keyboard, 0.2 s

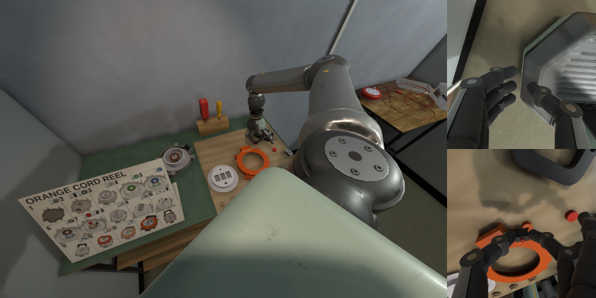R 177 668 587, 13 98 -14, 99 -14 -6, 17, tips 0 -17 145, 23 82 143, 0 17 147, -23 85 142. L -247 1103 -232, 0 100 1, 69 -1 72, 13, tips 0 17 145, 23 -15 147, 0 -15 147, -23 -15 147. Base. Head -46 52. Camera 1538, 0 79 62, 100 0 0

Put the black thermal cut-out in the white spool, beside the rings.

R> a29 r2 s4 k1 e8 x15 ring 0 -3 2
